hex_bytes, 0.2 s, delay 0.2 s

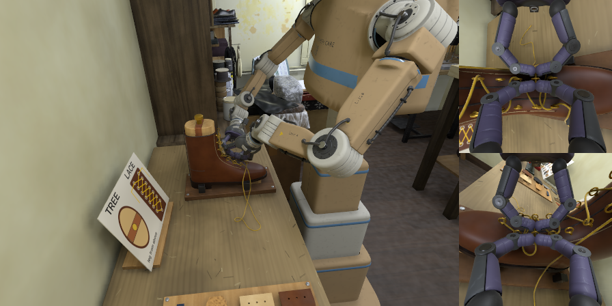R -13 523 854, -13 31 -94, -86 -50 -5, 0, tips 0 -9 129, 0 6 130. L -11 523 845, -47 72 50, 86 51 8, 0, tips 0 7 130, 0 -7 131. Base. Camera 642, -2 51 86, 100 5 0

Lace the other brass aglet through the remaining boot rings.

800800800800800800DE7800800800800800800800800800800800800FF5800800800800800800800800800
